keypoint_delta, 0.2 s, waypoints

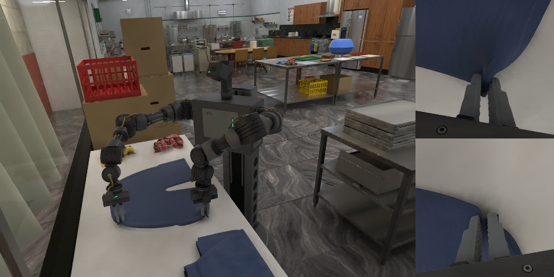R -433 771 927, 11 94 -32, -94 0 -33, 10. L -53 766 942, -1 100 0, 94 1 34, 11. Base. Camera 1604, -2 40 92, 100 5 0

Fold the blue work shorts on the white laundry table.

R502478502489503505497502508 L498466504492500504502500508 B500500500
